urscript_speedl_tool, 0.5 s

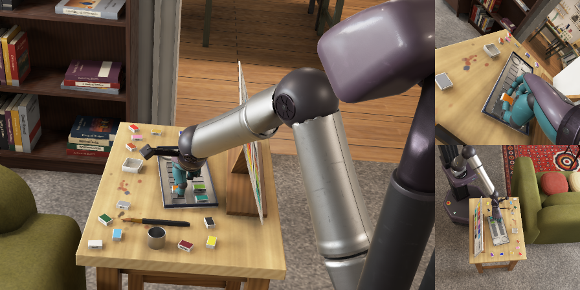R -26 797 1079, 0 100 0, -16 0 99, 6, tips 18 31 107, 18 61 108, 7 45 63, -10 42 56, -22 42 51. Base. Camera 818, 4 52 85, 100 -9 0

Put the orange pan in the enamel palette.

speedl(in_tool([0.001, -0.001, 0.023, 0.00, 0.00, -0.07]), a=5)
rq_move(245)
set_thumb([-0.001, -0.012, 0.006])
set_index([-0.003, 0.015, 0.007])
set_middle([0.000, 0.000, 0.000])
set_ring([0.000, 0.001, -0.001])
set_little([0.000, 0.000, 0.000])
set_base([0.000, 0.000, 0.000])
